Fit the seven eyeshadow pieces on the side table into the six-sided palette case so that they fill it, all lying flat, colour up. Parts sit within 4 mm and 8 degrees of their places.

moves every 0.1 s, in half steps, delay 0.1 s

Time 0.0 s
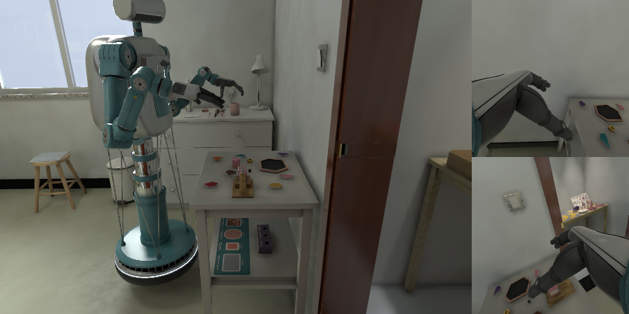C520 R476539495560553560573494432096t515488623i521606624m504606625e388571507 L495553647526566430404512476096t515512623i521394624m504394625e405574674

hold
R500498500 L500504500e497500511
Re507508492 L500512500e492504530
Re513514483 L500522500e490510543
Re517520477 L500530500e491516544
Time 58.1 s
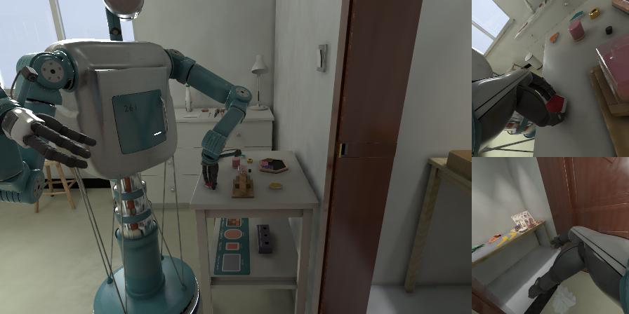C520 R430539373581553526534494406096t515488623i521606624m504606625e358577417 L473618500500600500540500409037t515481624i524428625m507430625e502545537

Lt501487498i499507499m500507498
hold
hold
L500492500
L502482501500498500500
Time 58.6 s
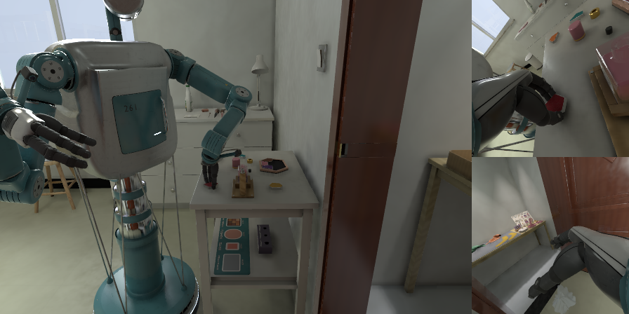C520 R430539373581553526534494406096t515488623i521606624m504606625e358577417 L473618500500600500540500409035t515480624i523428625m507430625e502545537

L503470503500496500500
L503458503500490500500
L511446506500478500500
L515442512500468500500
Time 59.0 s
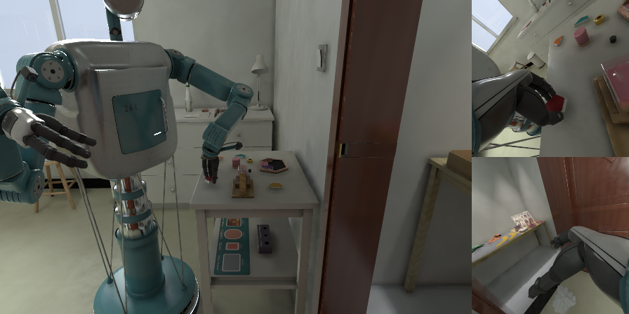C520 R430539373581553526534494406096t515488623i521606624m504606625e358577417 L474611500500600500545500411035t515480624i523428625m507430625e504543538

L518448515500462500500
L519460513499460502500
L519470513501460503500e510478542
L519476513502462501500
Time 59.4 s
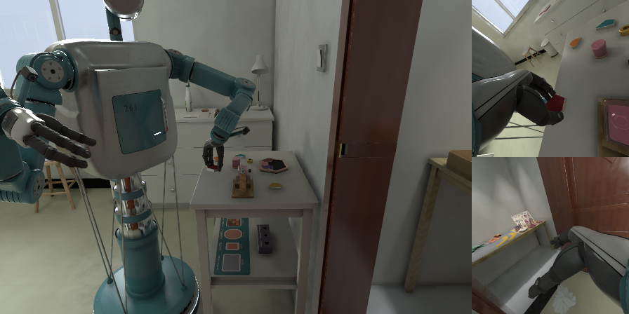C520 R430539373581553526534494406096t515488623i521606624m504606625e358577417 L478601503500600500568500427035t515480624i523428625m507430625e507538548

L518478515500462500500
L518482515500462500500
L518484515500460500500
L519486513500460500500
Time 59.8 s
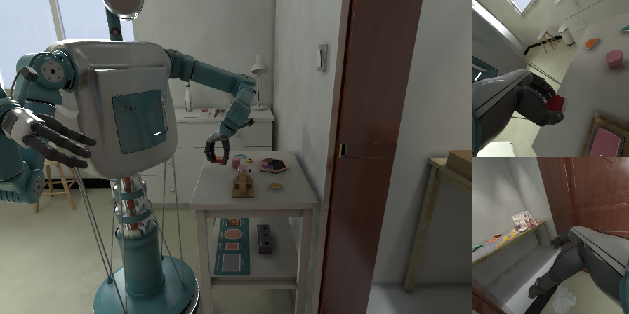C520 R430539373581553526534494406096t515488623i521606624m504606625e358577417 L482596506500600500586500448035t515480624i523428625m507430625e508534557

L519486513500462500500
L519488513500462500500
L519490513499462502500
L518492515499462502500
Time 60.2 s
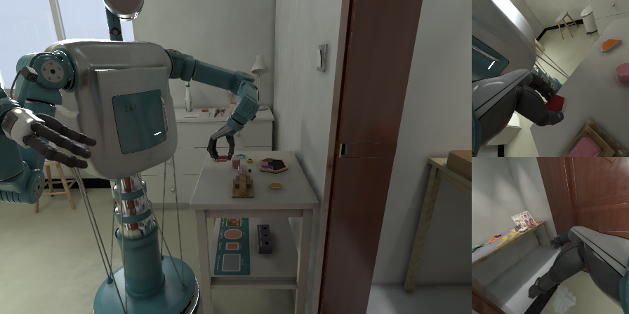C520 R430539373581553526534494406096t515488623i521606624m504606625e358577417 L485594509500600500597500474035t515480624i523428625m507430625e507532566

L518492515500460500500t500487497m499506498
L518494515500460500500
L520494514500462500500
L519494513500462500500e487482540
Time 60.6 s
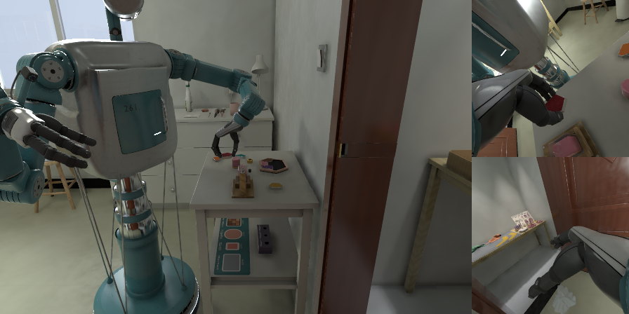C520 R430539373581553526534494406096t515488623i521606624m504606625e358577417 L489592512500600500600500503035t515480624i523428625m506430625e505530576

L519494513500462500500e487480540
L519496513500462500500
L518498515500462500500
L518498515498460499500
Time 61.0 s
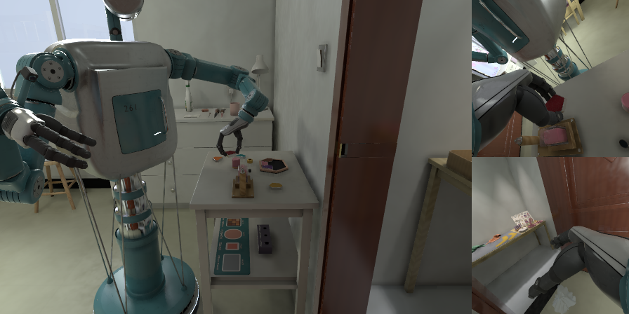C520 R430539373581553526534494406096t515488623i521606624m504606625e358577417 L494591515500600500594500534035t515480624i523428625m506430625e501526586

L518496515498460499500
L519496513500462500500
L519498513500462500500
L519500513500462500500
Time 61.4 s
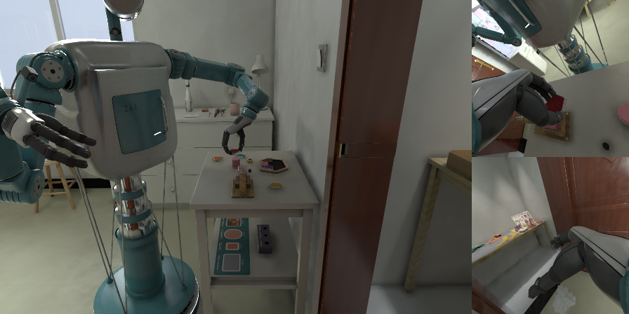C520 R430539373581553526534494406096t515488623i521606624m504606625e358576417 L497591518500600500583500556035t515480624i523428625m506430625e498524592

L518500515500460500500
L518500515500460500500
L518500515500462500500
L519500513498462499500
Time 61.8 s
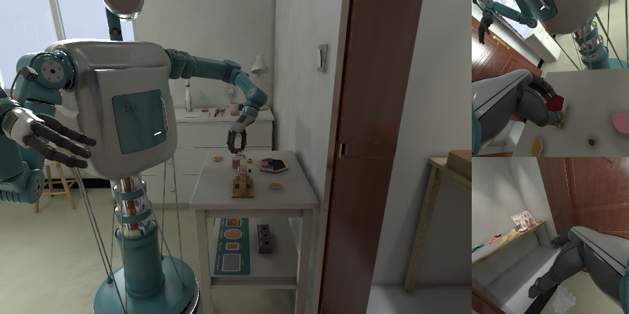C520 R430539373581553526534494406096t515488623i521606624m504606625e358577417 L501591521500600500564500577035t515480624i523428625m506430625e493521599

L519500513498462499500
L518500515500460500500
L518502515500460500500
L518502515500462500500
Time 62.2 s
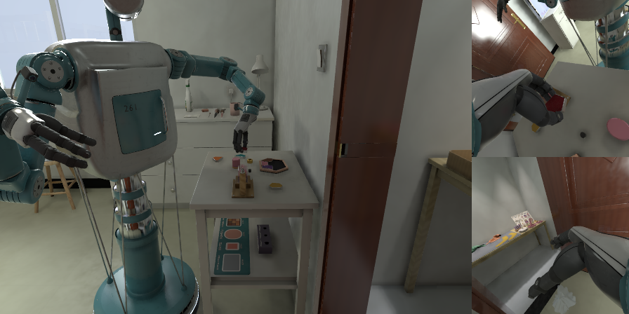C520 R430539373581553526534494406096t515488623i521606624m504606625e358577417 L505591524500600500539500592035t515480624i523428625m506430625e489517604

L519502513500462500500
L517502513500462500500
L519504513500460500500
L518502515500460500500
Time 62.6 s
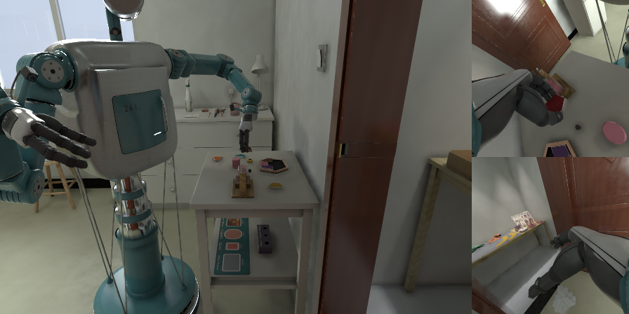C520 R430539373581553526534494406096t515488623i521606624m504606625e358577417 L508591527500600500512500599035t515480624i523428625m506430625e485514608

L518502515498462499500
L519504513498462499500
L517504513500462500500
L518504515500460500500
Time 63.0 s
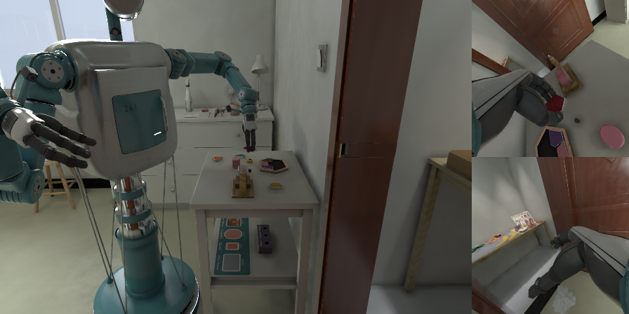C520 R430539373581553526534494406096t515488623i521606624m504606625e358577417 L513592530500600500481500598035t515480624i523428625m506430625e482511611

L518504515500460500500
L519504513500462500500
L519504513500462500500
L519504513500460500500
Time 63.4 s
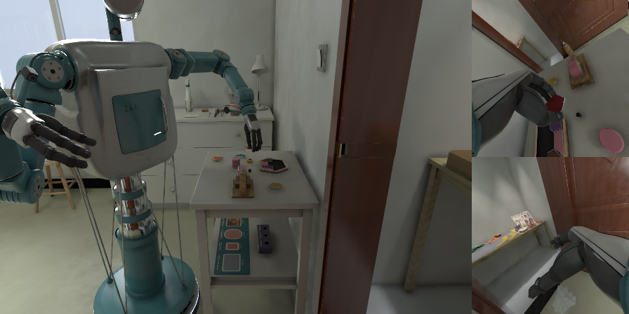C520 R430539373581553526534494406096t515488623i521606624m504606625e358577417 L516593533500600500457500590035t515480624i523428625m506430625e480510612

L519506513500460500500
L519506513500460500500
L519506513500460500500
L519506513500460500500
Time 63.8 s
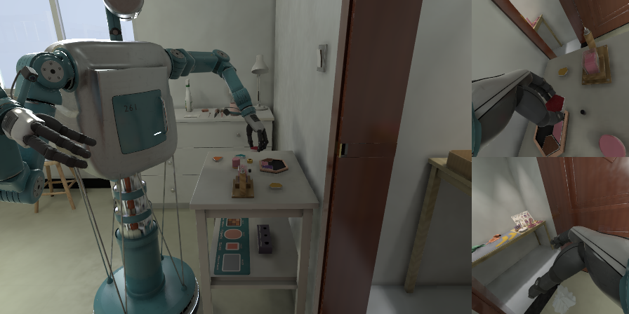C520 R430539373581553526534494406096t515488623i521606624m504606625e358577417 L520594536500600500431500572035t515480624i523428625m506430625e480510612

L518506515500460500500
L518506515498460499500
L519506513500460500500
L519508513500460500500
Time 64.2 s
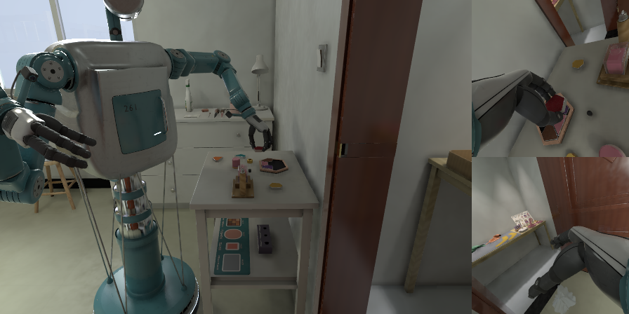C520 R430539373581553526534494406096t515488623i521606624m504606625e358576417 L524596539500600500413500550035t515480624i523428625m506430625e481512611

L519508513500462500500
L518508515500462500500
L518508515500460500500
L519508513500460500500
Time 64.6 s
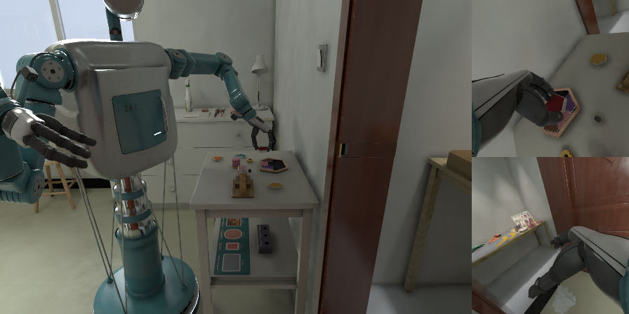C520 R430539373581553526534494406096t515488623i521606624m504606625e358576417 L528597541500600499404500527035t515480624i523428625m506430625e483513610

L519508513500462500500
L517510513500462500500
L516510514500460500500
L519510513502460501500e523512479
